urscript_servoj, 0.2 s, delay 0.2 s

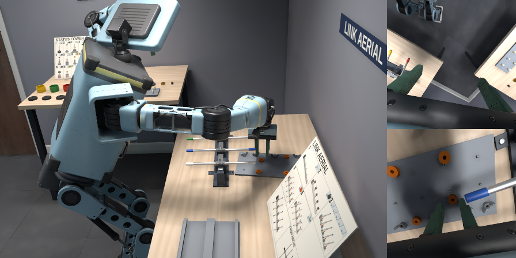R joints 117 34 -98 75 90 -80 -21, 611 -238 810, 0 0 -100, -88 47 0, 30. L joints 43 116 25 126 135 -102 44, 290 355 1136, 0 0 -100, 0 100 0, 110. Torso joints 366. Base. Camera 37 -1468 1628, 21 86 -46, 96 -27 -7
servoj([2.0355, 0.5894, -1.7186, 1.3018, 1.5697, -1.3883, -0.3636]) # right
rq_move(186) # right
servoj([0.7547, 2.0285, 0.4357, 2.1962, 2.3495, -1.7878, 0.7651]) # left
rq_move(0) # left
set_torso([0.366])
set_base([0.000, 0.000, 0.0000])

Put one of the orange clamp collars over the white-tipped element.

servoj([2.0366, 0.5870, -1.7372, 1.3001, 1.5749, -1.3681, -0.3916]) # right
servoj([0.7565, 2.0306, 0.4379, 2.1929, 2.3524, -1.7904, 0.7639]) # left
set_torso([0.365])
set_base([0.000, 0.000, -0.0001])
